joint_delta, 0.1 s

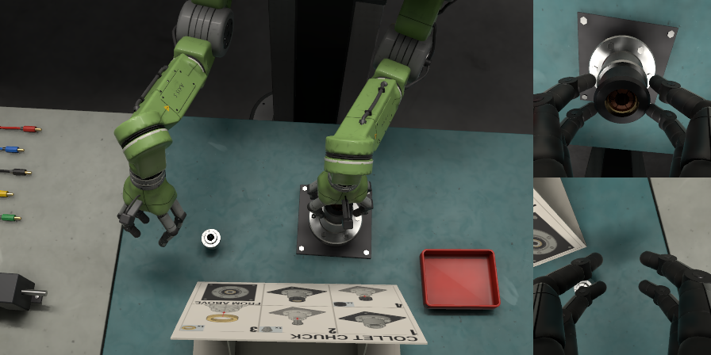R joints 5 -14 56 74 141 116 -124, 558 -239 1018, 35 -3 -94, -15 -99 -3, 39, tips 18 -28 147, 18 27 147, -18 27 147, -18 -27 147. L joints -15 -14 40 90 68 -158 -174, 425 106 970, -1 0 -100, 23 -97 0, 56, tips 18 36 147, 18 -36 147, -18 -36 147, -18 36 147. Torso joints 833. Base. Camera 858 82 2175, -36 -10 -93, -19 98 -3

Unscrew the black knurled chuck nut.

R500500500500500500500501t500500501i500500500m500500500r500500500 L500500500500500500500492t500495500i500505500m500505500r500495500 B500500500
